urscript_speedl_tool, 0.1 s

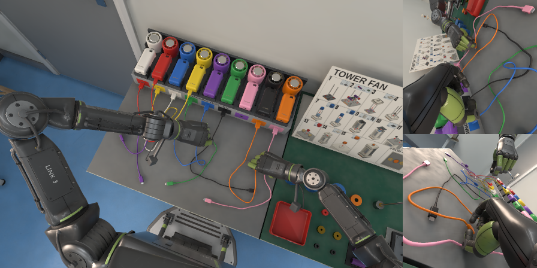R 201 945 183, -29 93 21, -87 -35 34, 6, tips 18 33 105, 18 63 108, 7 43 74, -10 40 66, -21 39 59. L -3 846 280, 17 88 45, -94 0 35, 15, tips 17 -26 107, 17 -68 108, 7 -43 74, -10 -40 66, -21 -39 60. Base. Camera 951, 1 95 32, 100 -1 0

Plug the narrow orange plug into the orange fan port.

speedl(in_tool([-0.005, 0.008, -0.010, 0.00, 0.00, 0.00]), a=5) # right
rq_move(203) # right
set_thumb([0.000, -0.033, 0.001]) # right
set_index([-0.010, 0.032, 0.000]) # right
set_middle([0.000, 0.000, 0.000]) # right
set_ring([0.000, 0.000, 0.000]) # right
set_little([0.000, 0.000, 0.000]) # right
speedl(in_tool([0.000, 0.003, 0.000, 0.00, 0.00, 0.00]), a=5) # left
rq_move(216) # left
set_thumb([0.000, 0.000, 0.000]) # left
set_index([0.000, 0.000, 0.000]) # left
set_middle([0.000, 0.000, 0.000]) # left
set_ring([0.000, 0.000, 0.000]) # left
set_little([0.000, 0.000, 0.000]) # left
set_base([0.000, 0.000, 0.00])
